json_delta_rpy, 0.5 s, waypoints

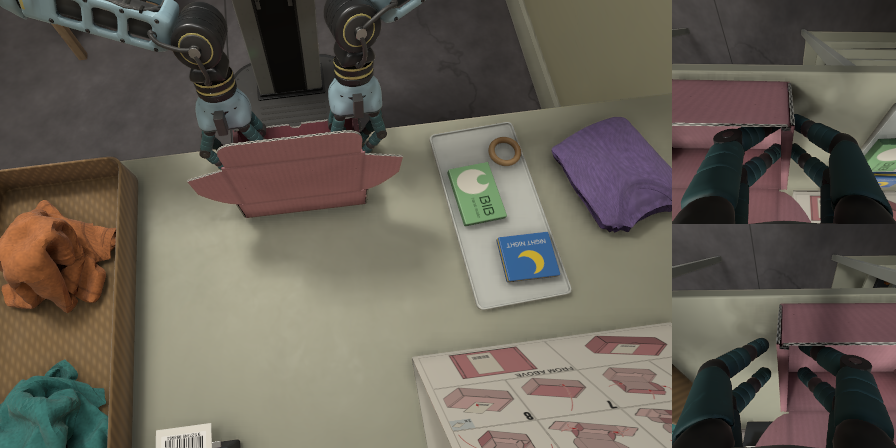R 486 -72 831, 33 0 -94, 0 100 0, 30, tips 18 -23 131, 19 23 131, -19 23 131, -19 -23 131. L 486 135 828, 35 0 -94, -1 100 0, 3, tips 19 12 130, 19 -7 130, -19 -8 130, -19 11 130. Base. Camera 865 67 1507, -33 2 -94, 12 99 -2

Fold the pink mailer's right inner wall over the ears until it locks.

{"right": {"position": {"x": 0.5, "y": 0.8, "z": -0.2}, "rotation": {"roll": -0.2, "pitch": 0.0, "yaw": 0.0}, "grip": 0.16, "thumb": {"thumb_x": 0.0, "thumb_y": 7.1, "thumb_z": 0.0}, "index": {"index_x": 0.0, "index_y": -5.0, "index_z": 0.0}, "middle": {"middle_x": 0.0, "middle_y": -5.0, "middle_z": 0.0}, "ring": {"ring_x": 0.0, "ring_y": 5.0, "ring_z": 0.0}}, "left": {"position": {"x": 0.1, "y": 0.6, "z": -5.5}, "rotation": {"roll": -0.1, "pitch": 0.3, "yaw": 0.0}, "grip": 0.00, "thumb": {"thumb_x": 0.0, "thumb_y": -21.6, "thumb_z": -10.9}, "index": {"index_x": 0.0, "index_y": 30.3, "index_z": -20.2}, "middle": {"middle_x": 0.0, "middle_y": 29.7, "middle_z": -20.3}, "ring": {"ring_x": 0.0, "ring_y": -31.2, "ring_z": -19.7}}}
